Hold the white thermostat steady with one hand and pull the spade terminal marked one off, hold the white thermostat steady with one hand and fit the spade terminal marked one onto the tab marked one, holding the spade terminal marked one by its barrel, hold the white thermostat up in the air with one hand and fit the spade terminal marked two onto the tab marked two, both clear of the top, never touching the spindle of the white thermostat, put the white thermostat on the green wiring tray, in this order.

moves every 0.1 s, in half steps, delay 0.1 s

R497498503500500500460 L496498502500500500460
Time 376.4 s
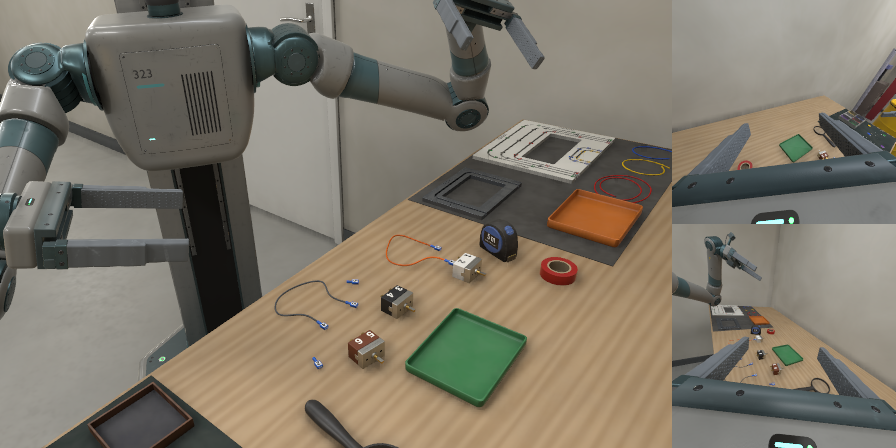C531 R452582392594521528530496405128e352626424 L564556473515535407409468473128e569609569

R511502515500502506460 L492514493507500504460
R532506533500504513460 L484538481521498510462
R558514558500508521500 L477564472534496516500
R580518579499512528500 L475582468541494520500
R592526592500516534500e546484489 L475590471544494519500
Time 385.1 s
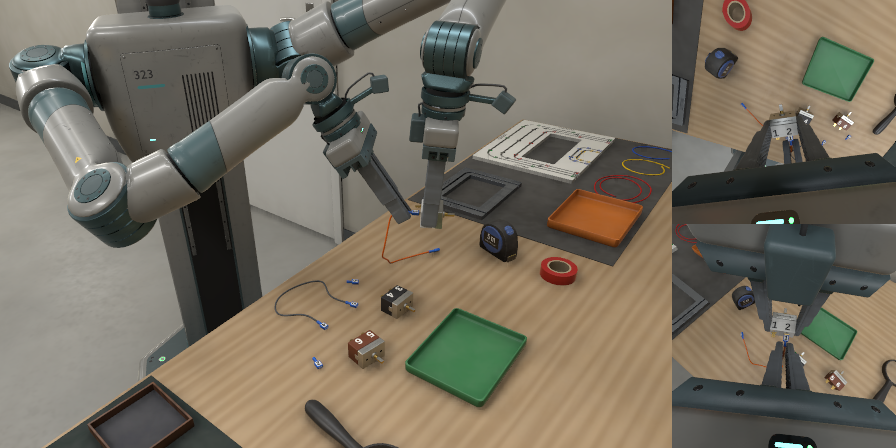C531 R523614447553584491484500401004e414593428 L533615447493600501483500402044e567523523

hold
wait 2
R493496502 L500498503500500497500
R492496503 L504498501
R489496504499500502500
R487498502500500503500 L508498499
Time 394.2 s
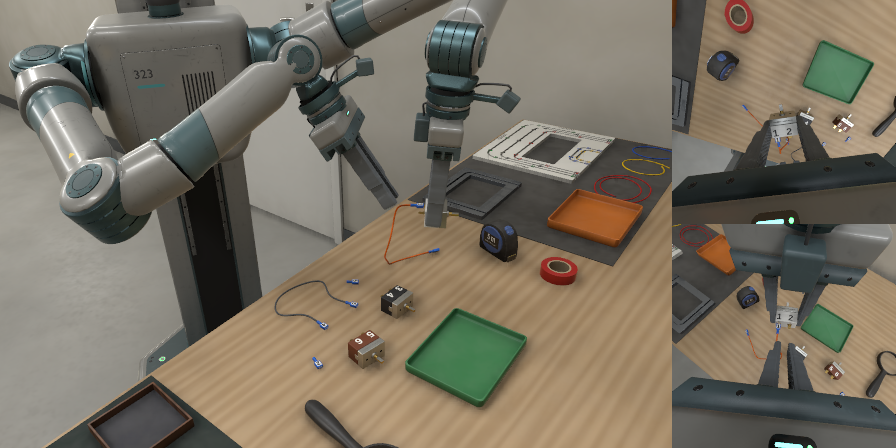C531 R517609449553584489479500402013e412591426 L535614447493600501483500401044e566523524

R429554429502546507500e452524480
R432558429502548504500e446508474
R433560427500548503500e444510476
R433562427499548502500
R435564428499548502500
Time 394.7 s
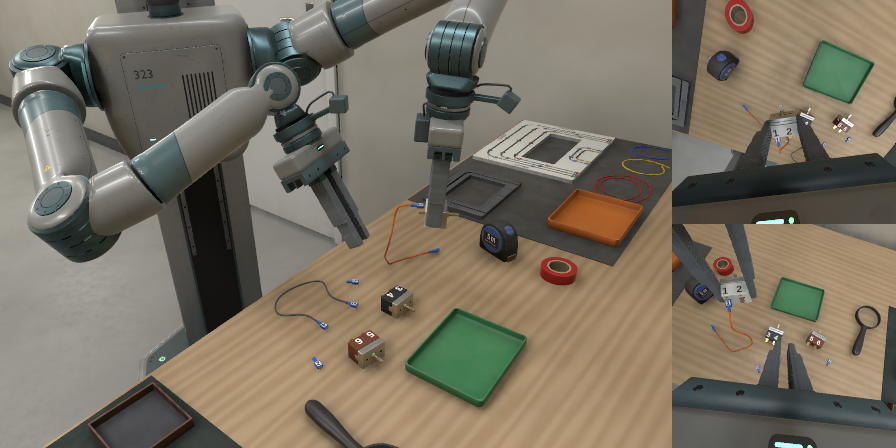C531 R503620434544586475449501414013e401594421 L535615447493600501483500401044e567523524

R437566430497548500500e455522488
R438568431497548500500e456512486
R440568432496546499500e455514488
R444568433495544496500e458516490
R449566440495540496500e464508490
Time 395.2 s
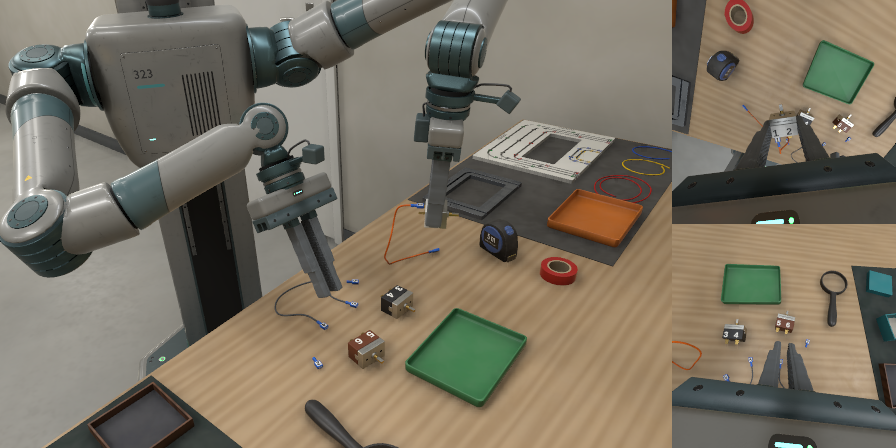C531 R491633419533586461424499435013e392598418 L535615447493600501483500401044e567523524

R458560451495530496500e468504491
R466550463497520497500e473510495
R479534479
hold
hold
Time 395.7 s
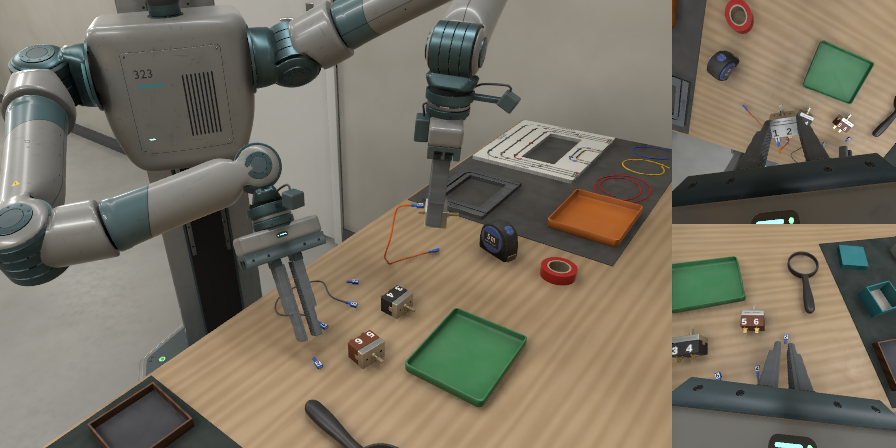C531 R483645410527584453413500451013e385601417 L535615447493600501483500401044e567523524

hold
R497498500
hold
R501500493
R510506479500498500500
R516512472
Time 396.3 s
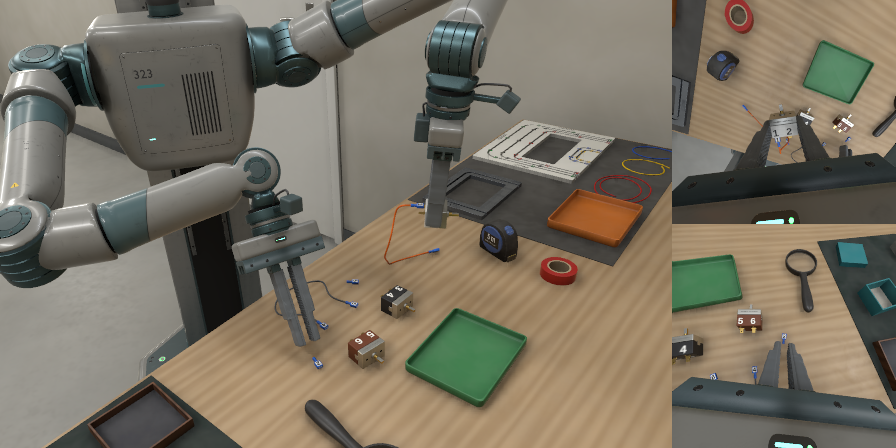C531 R483646409526584453412500452013e385601417 L535615447493600501483500401044e567523524

R516520472500496500500
R511522481
R506522490
R501516496
hold
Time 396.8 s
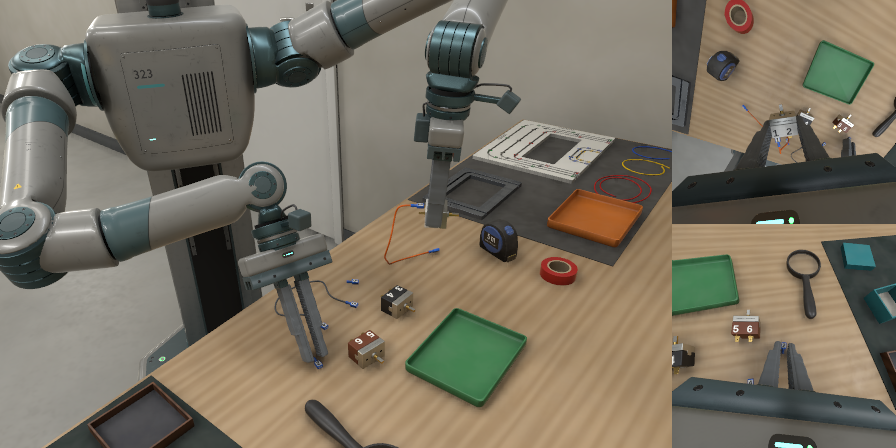C531 R486650404527584453413500450013e386602417 L535615447493600501483500401044e567523524

R499504502
hold
hold
R499502502500500500487
R499500502
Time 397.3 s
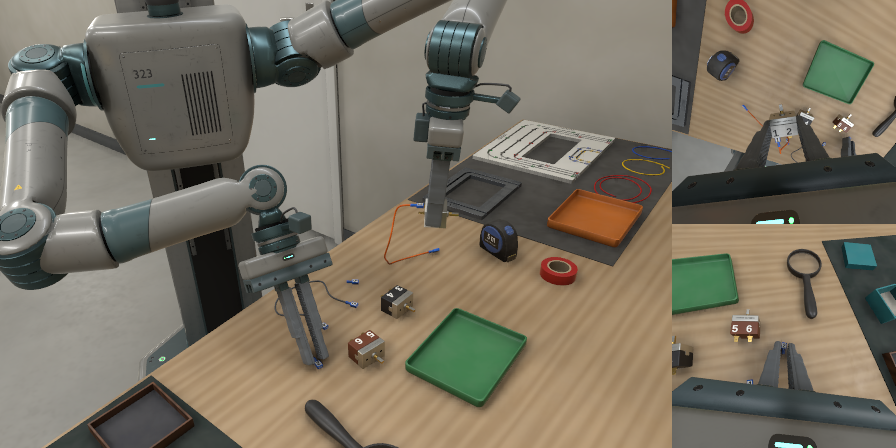C531 R486651404527584453413500450008e385603417 L535615447493600501483500401044e567523524

hold
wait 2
R499480502
R500458503500498500500
R505426510500490500500
R507406519502478501500
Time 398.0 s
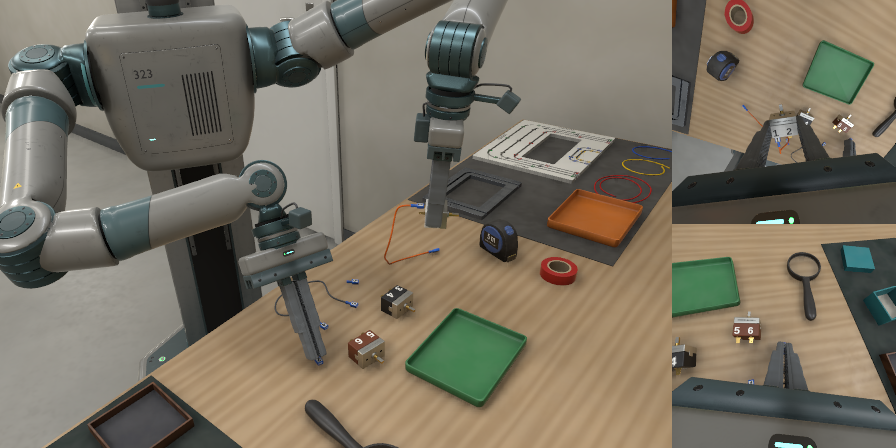C531 R487647404527584453414500450003e386602417 L535615447493600501483500401044e567523524

R515394531503466503500
R520394541505458504500
R528398553504452501500
R534406561504448501500
R539414571503448500500
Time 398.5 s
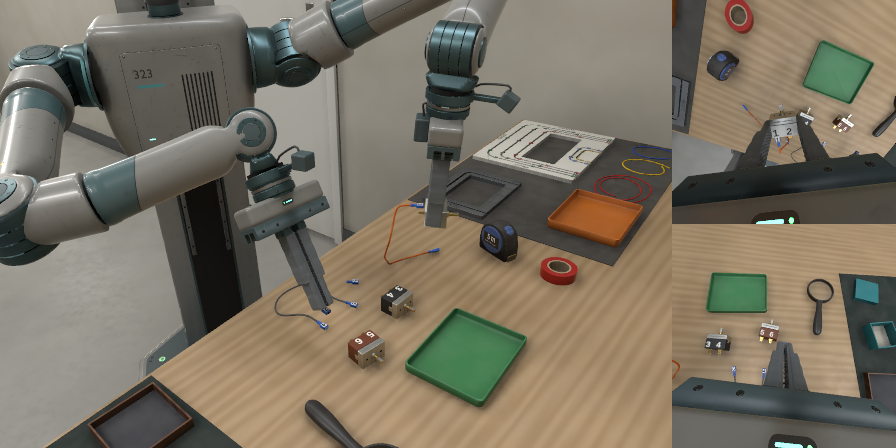C531 R491628411536585463429500430003e386590414 L535615447493600501483500401044e567523524

R545422576501448498500
R550432583500448497500
R553440588500448494500
R558450589498448493500
R561458592497448492500
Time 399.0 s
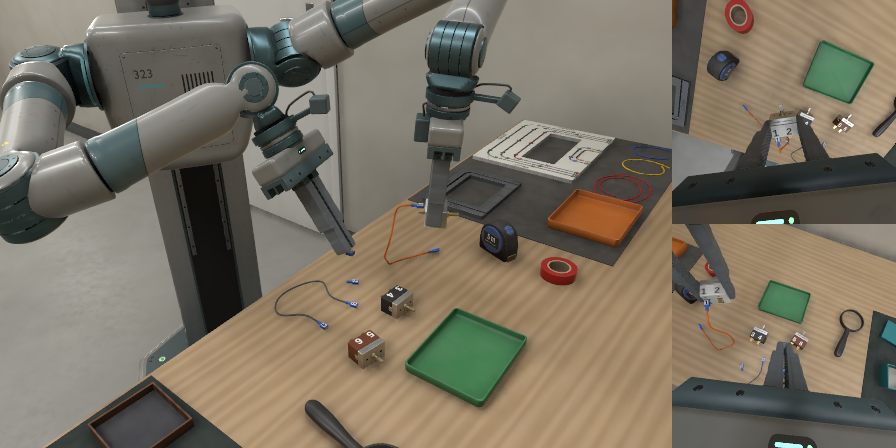C531 R500614427548585478458500409003e391581414 L535615447493600501483500401044e567523524

R566468591497456492500
R571478590498466493500
R574492579498480496500
R573502563
R565508540
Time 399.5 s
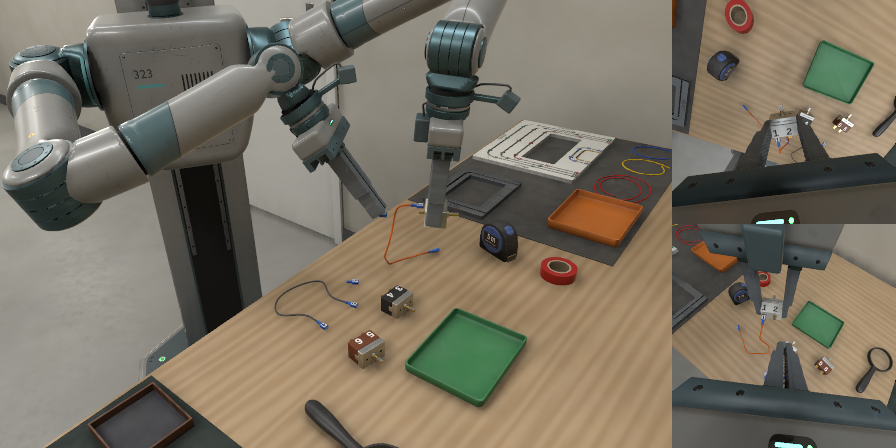C531 R514609444555583490482500402003e401579418 L535615447493600501483500401044e567523524

R551510520
R536506507
R521504500
R513500500
hold
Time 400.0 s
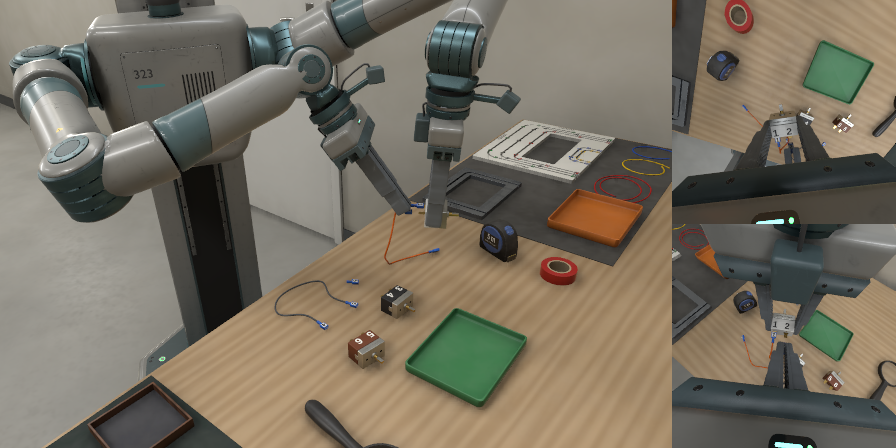C531 R524611447556583490483500401003e410579423 L535615447493600501483500401044e566523524

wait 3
R497498500
R498498499
R501500498
R504498498
hold
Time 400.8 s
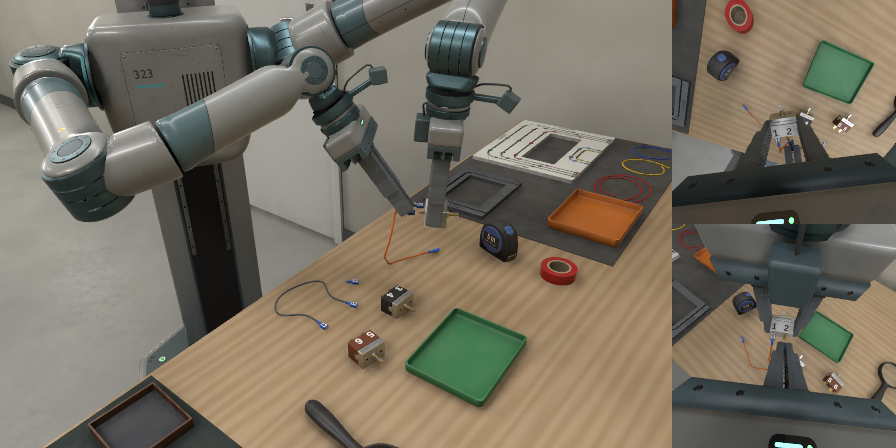C531 R524611447556582490483500401003e411579423 L535615447493600501483500401044e566523524

R503498500
hold
R502498501
R502498501 L496498502
R502498501500498497500 L495498503
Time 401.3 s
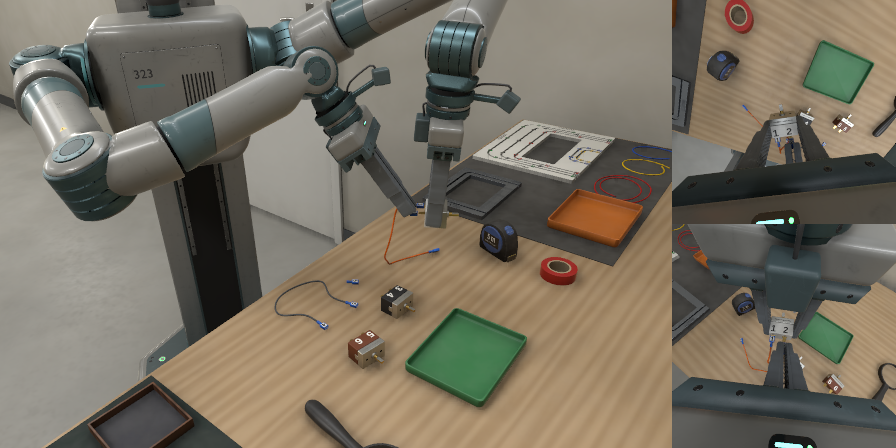C531 R525611447556582490483500401003e412579424 L535615447493600501483500401044e566523524

R502496501
hold
R500496500
L495498503
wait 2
R503496500 L492498503500502503500
R506496500500502497500 L489498504
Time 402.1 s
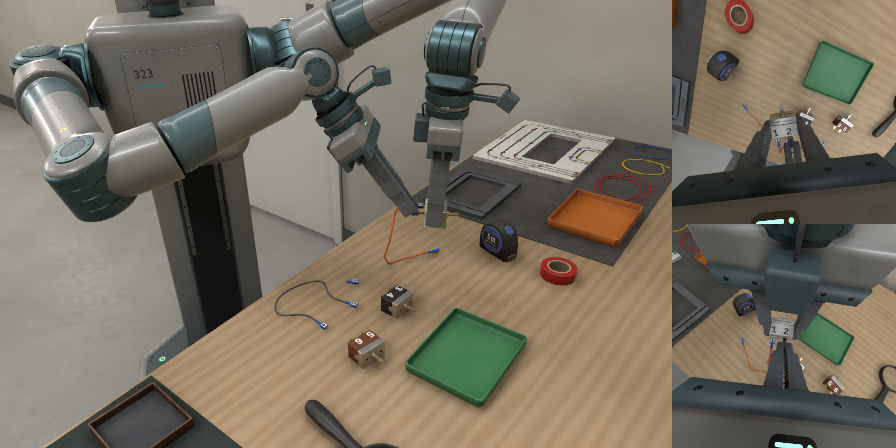C531 R526611447556582491484500401003e412579424 L535615447493600501484500401044e566523524

R508496499 L489498504
R511496499 L486498504502500504500
hold
L485498505
R511496499498500493500
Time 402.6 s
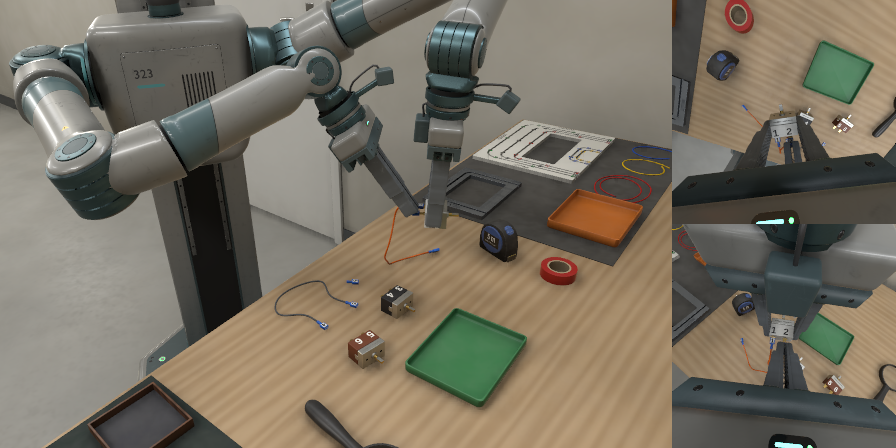C531 R526611446555583491483500401003e412579424 L535615447493600501484500401044e566523523

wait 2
R508496499
R510496498
R511496499 L482498506
R514496499 L482498506500502506500
R515494497499500492500 L479498506
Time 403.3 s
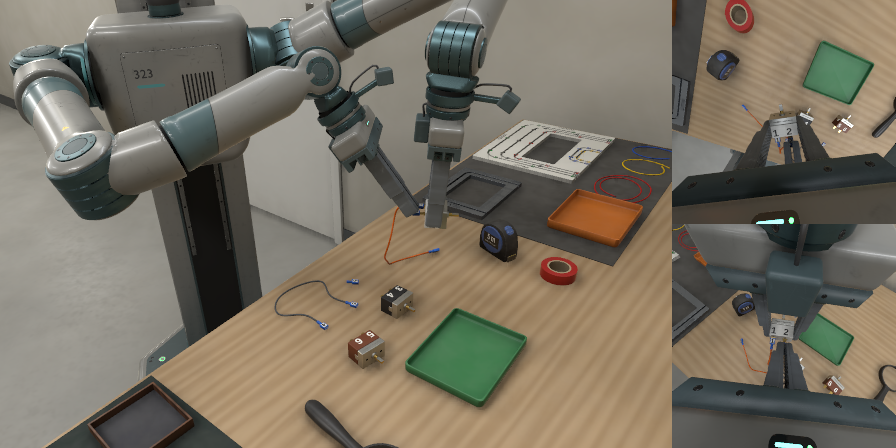C531 R526611446556583491484500401003e412579424 L535615447493600501484500401044e566523523

R515494497 L479498506
hold
hold
hold
R514498499496500489500 L484498507
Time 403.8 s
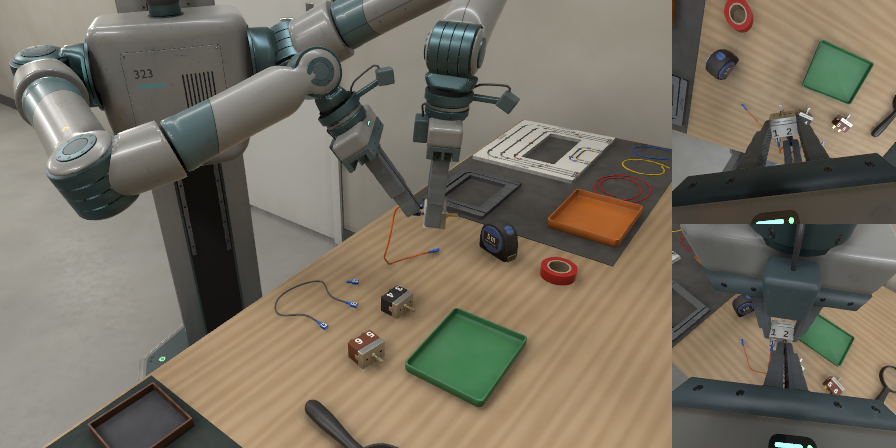C531 R527611446556582491484500401004e413579424 L534615447493600501484500401044e566523524

R514498499497500485500
R514496499497500485500
R514496499
hold
hold
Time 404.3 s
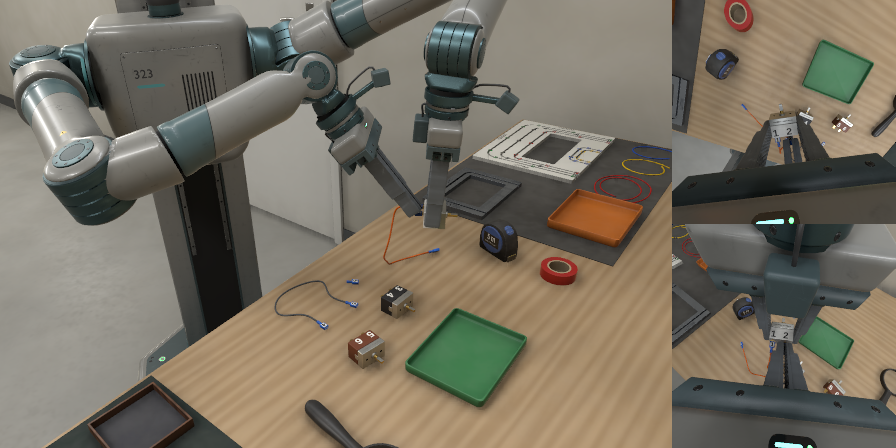C531 R527611446559580491484500401003e411581423 L534615447493600501484500401044e566523524

R511498499497502495500 L488498505502502504500
R507498498498502496500 L493496505502502501500
R503498500498500499500 L497496503
R497500500500500500500 L500496503500502500500e503508497
R494500500 L503496503e504510498
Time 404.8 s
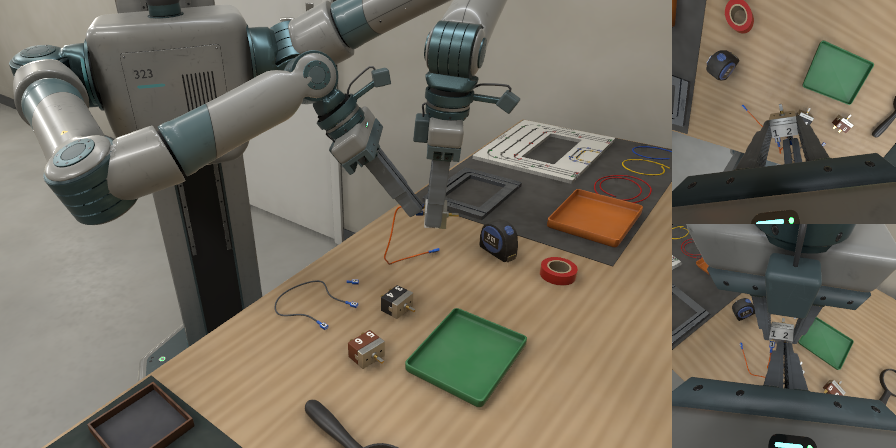C531 R528611446559580490484500401003e412580424 L535615447493600501484500401044e566523524

R492500501 L503496503500502497500e503508497
Le501504496
hold
hold
hold
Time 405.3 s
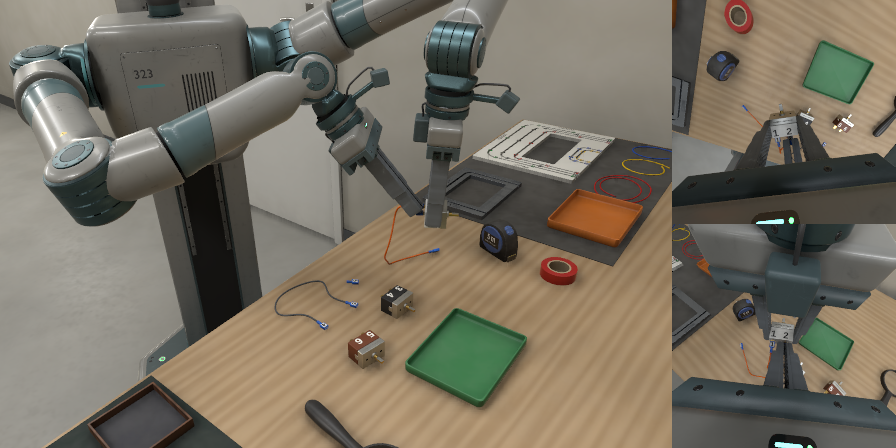C531 R528611447560579490484500401003e411581424 L535615447494600501483500401044e567524524

R494500500 L502498501500500500500
R496500499499500502510 L499498502
R496498499499500502509
R497498500
L496496502
R496494502
R486482498
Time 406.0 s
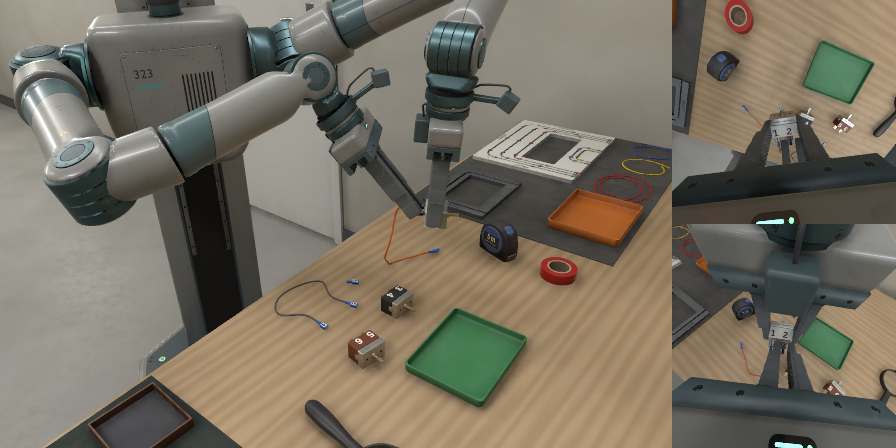C531 R528611446560580490484500401012e411581424 L535615447494600501483500401044e567524524

R471464491 L498496499
R455450464 L501496480
R444444436 L504498456
R443450404 L510502427
R446460382 L513508405
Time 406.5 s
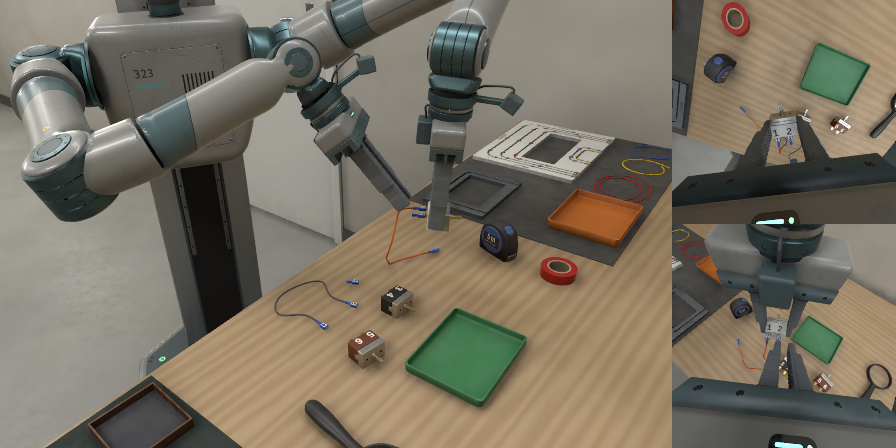C531 R521604440560580490484499401012e406577420 L536615444493600501483500401044e566523521

R455472372 L516514392
R462480372 L516520390e467520398
R470488382 L517530391
R475492397 L516542395
R483496430 L514558404
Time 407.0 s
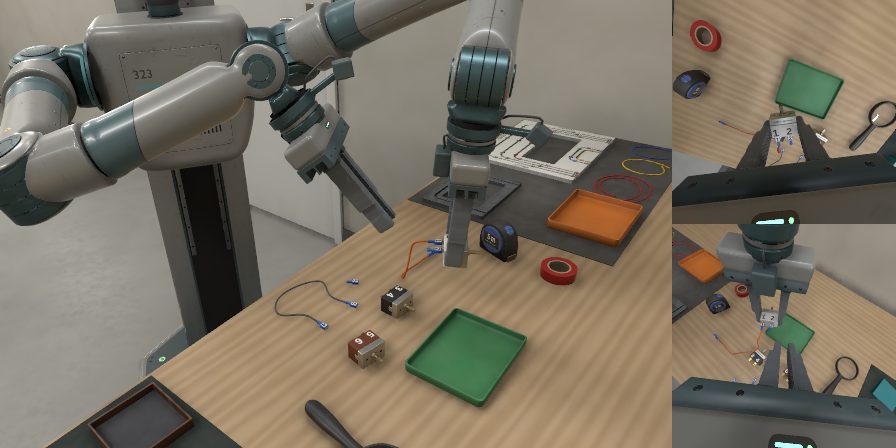C531 R514599415559580491484500401012e395575415 L539619422493600502483501401044e560524503

R489496464 L510572414
L508584433
L506588453e484564439
L504582471
L502570486
